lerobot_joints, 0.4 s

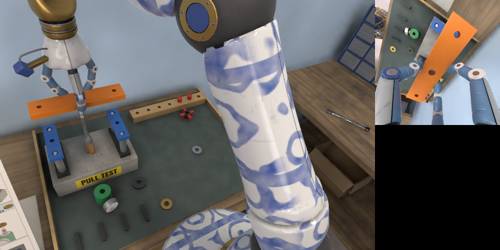R joints -18 29 6 77 -3 75 24, 535 197 1047, -1 0 -100, 100 1 -1, 48, tips 0 -39 147, 24 15 145, -24 15 145. Torso joints 516. Base. Camera 42 229 1453, 56 -40 -73, -47 -88 11
{"j1.pos": -18.4, "j2.pos": 29.2, "j3.pos": 6.1, "j4.pos": 76.8, "j5.pos": -2.9, "j6.pos": 74.8, "j7.pos": 24.1, "grip.pos": 34, "thumb_x.pos": 0.0, "thumb_y.pos": -39.4, "thumb_z.pos": 146.9, "index_x.pos": 23.7, "index_y.pos": 15.1, "index_z.pos": 144.9, "middle_x.pos": -23.7, "middle_y.pos": 14.8, "middle_z.pos": 145.0, "t1.pos": 515.9, "forward.pos": 0.0, "left.pos": 0.0, "turn_left.pos": 0.0}

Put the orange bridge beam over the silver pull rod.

{"j1.pos": -18.8, "j2.pos": 30.5, "j3.pos": 6.0, "j4.pos": 76.3, "j5.pos": -3.2, "j6.pos": 74.7, "j7.pos": 24.4, "grip.pos": 23, "thumb_x.pos": 0.0, "thumb_y.pos": -20.2, "thumb_z.pos": 141.0, "index_x.pos": 23.3, "index_y.pos": 3.5, "index_z.pos": 142.3, "middle_x.pos": -23.0, "middle_y.pos": 3.4, "middle_z.pos": 142.6, "t1.pos": 516.0, "forward.pos": 0.0, "left.pos": 0.0, "turn_left.pos": 0.0}
